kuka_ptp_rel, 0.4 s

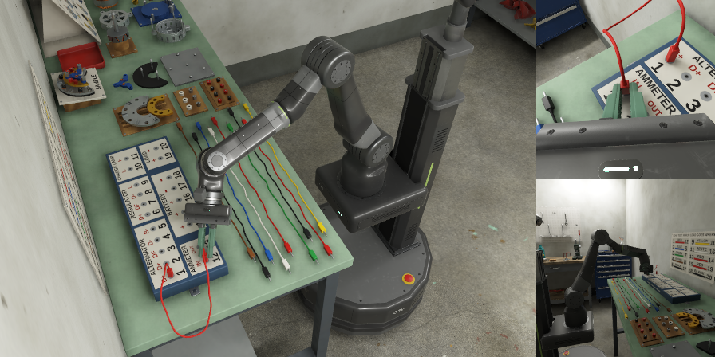R joints -12 34 70 49 49 -73, 668 211 59, 38 66 -65, 87 -50 0, 11. Torso joints 274. Base. Camera 826 958 1146, -27 -62 -74, -91 42 -1

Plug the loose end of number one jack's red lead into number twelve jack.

PTP_REL {A1 0.03, A2 -0.01, A3 0.07, A4 0.11, A5 -0.04, A6 0.15}
GRIP(25.8)
